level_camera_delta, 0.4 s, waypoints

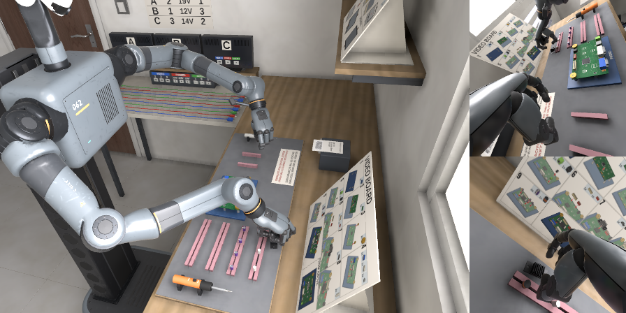R 70 813 635, -4 100 1, 97 4 -25, 18, tips 18 22 107, 26 70 109, 6 44 75, -13 40 67. L 51 740 1024, 0 100 0, -32 0 95, 16, tips 17 -23 108, 26 -69 109, 6 -44 75, -13 -40 66. Base. Camera 1653, -4 61 79, 100 6 0

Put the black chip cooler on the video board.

R499520500500500500501t500500500i500500500m500500500r500500500 L500500500500500500501t500499500i500500500m500500499r500500500 B500500500
